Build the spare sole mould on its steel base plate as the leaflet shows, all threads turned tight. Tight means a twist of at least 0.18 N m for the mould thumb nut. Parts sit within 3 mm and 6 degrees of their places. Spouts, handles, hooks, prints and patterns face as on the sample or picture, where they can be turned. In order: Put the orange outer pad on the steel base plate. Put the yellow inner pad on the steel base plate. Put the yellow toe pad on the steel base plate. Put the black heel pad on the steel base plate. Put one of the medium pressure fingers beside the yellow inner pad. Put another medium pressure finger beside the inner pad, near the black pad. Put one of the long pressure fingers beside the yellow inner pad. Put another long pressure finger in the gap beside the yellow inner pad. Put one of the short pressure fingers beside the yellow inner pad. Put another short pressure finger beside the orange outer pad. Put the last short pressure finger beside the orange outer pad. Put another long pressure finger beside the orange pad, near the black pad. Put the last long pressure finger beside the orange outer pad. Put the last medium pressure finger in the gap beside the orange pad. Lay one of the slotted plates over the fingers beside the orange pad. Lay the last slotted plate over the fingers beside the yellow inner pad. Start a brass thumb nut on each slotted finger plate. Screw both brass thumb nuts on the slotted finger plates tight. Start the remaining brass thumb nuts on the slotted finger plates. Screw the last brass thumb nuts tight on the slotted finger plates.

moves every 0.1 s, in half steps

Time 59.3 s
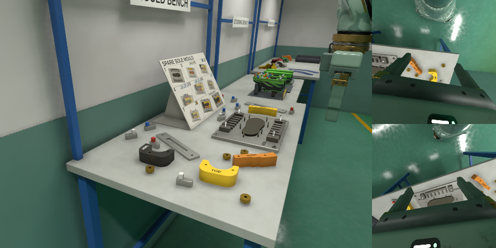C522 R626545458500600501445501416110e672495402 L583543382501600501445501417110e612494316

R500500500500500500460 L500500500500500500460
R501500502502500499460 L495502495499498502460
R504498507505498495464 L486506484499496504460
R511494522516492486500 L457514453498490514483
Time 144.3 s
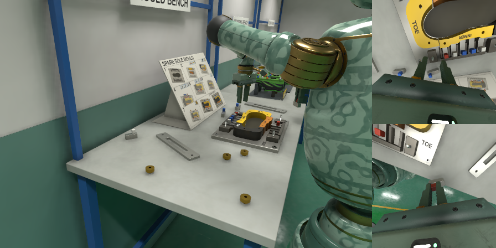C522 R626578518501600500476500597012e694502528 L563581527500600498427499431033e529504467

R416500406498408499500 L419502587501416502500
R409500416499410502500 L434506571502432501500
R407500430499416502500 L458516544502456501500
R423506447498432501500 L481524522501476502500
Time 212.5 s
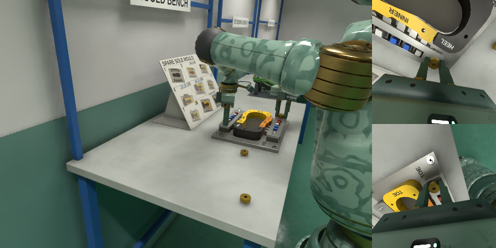C522 R606591507501600500570500429025e677537517 L542592484500600499474499403026e518513420

R499500496499616502500 L502498499500616500500
R499500496499616502500 L502498499500616500500
R499500496499612502500 L502498499500612500500
R499500496499600502500 L502498499500584500500
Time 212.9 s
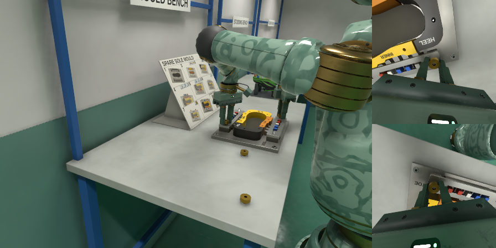C522 R606591507500600500494500400025e677542516 L542592484500600499411500453026e518511420

R499500496499584502500e498546485 L502498499500552500500
R499500496498552501500e494548484 L502498499500524500500
R499500496498522501500
hold
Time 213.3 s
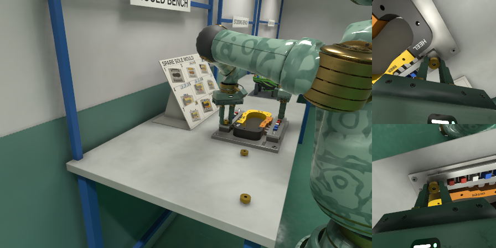C522 R606591507500600500455500411025e676549514 L542592484500600499403500476026e518511421

hold
R501498498500500500500
hold
hold
hold
R501498498500500500500
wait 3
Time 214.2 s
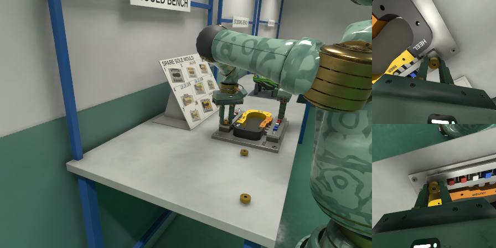C522 R606591507500600500454500411025e676549514 L542592484500600499403500476026e518511421

R501500498499474502511 L502498499500476500511
R499500496499448502500 L502498499500450500500
R499500498500418500500 L501500498500420500500
R500498500500398500500 L501500498500398500500
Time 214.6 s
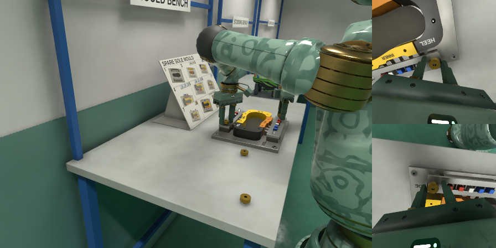C522 R606591506500600500496500400036e676547515 L542592484500600499421500439037e518511421

R500498500500388500500 L501500498500386500500
R501498498500384500500 L500498500500384500500
R501500498502384501500 L500498500500384500500
R500500500502386501500 L500498500500384500500
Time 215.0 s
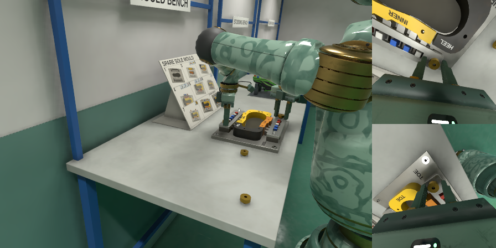C522 R606592506500600500571500430036e677542516 L542592484500600499492499400037e518513420

R500498500500384500500 L501500498500384500500
R501498498500386500500 L501500498500386500500
R501498498500386500500 L501500498500384500500
R502498501501386502500 L500498500500386500500
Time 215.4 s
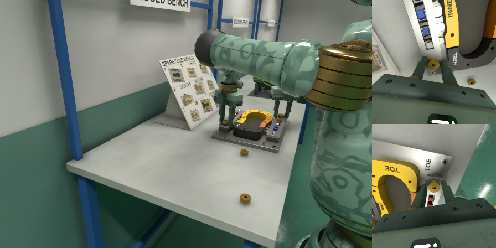C522 R606591506500600499600500504036e676538517 L542592484501600499568499427037e517514420

R502498501501384502500 L500498500500386500500
R500500500500384500500 L500498500500384500500
R501498498500384500500 L500498500500384500500
R501498498502384501500 L501500498500382500500
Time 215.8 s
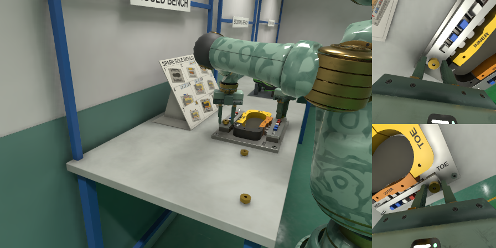C522 R606591506500600499571500570036e677534518 L542591484501600499600499491037e517516420

R500498500502386501500 L501500498499384502500
R500500500500384500500 L501498498499384502500
R500500500500384500500 L500498500500386500500
R501498498500384500500 L500500500500386500500
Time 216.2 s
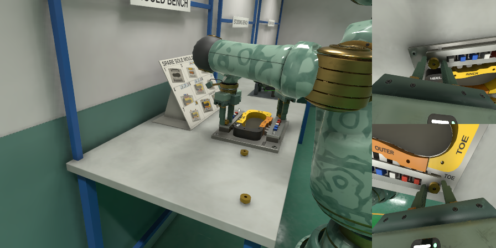C522 R606592506500600500486500599036e676531519 L542591484501600499566500575037e516518419

R501498498500384500500 L501500498500384500500
R501498498500384500500 L501500498500384500500
R500498500502384501500 L501498498500384500500
R500498500502386501500 L500498500500384500500
